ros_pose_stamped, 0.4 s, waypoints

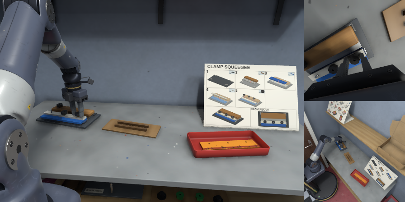R 619 112 53, 0 -1 -100, -39 -92 1, 36. Base. Camera -174 -291 458, 92 7 -38, 8 -100 1
pose: {position: {x: 0.6187, y: 0.1125, z: 0.0531}, orientation: {x: 0.980, y: -0.197, z: 0.003, w: 0.004}}
gripper: {position: 0.0357}
base: {forward: 0.0000, left: 0.0000, turn_left: 0.000}

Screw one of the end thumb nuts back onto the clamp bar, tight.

pose: {position: {x: 0.6187, y: 0.1121, z: 0.0531}, orientation: {x: 0.995, y: -0.103, z: 0.002, w: 0.004}}
gripper: {position: 0.0230}
base: {forward: -0.0001, left: -0.0001, turn_left: 0.000}
